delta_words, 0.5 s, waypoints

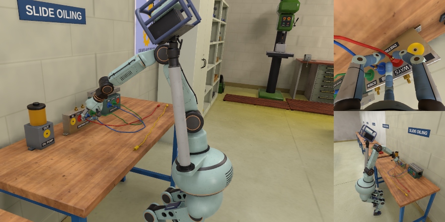R -437 497 1285, -52 83 19, -85 -51 -12, 21, tips 0 -20 146, 17 7 146, -15 8 146. Base. Camera 575, 2 32 95, 100 -5 0

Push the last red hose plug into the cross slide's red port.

R right 47 up 36 away 39 tipnear 4 cw 7 tipright 7 open 5t500499500i501504501m496503501 B500500500
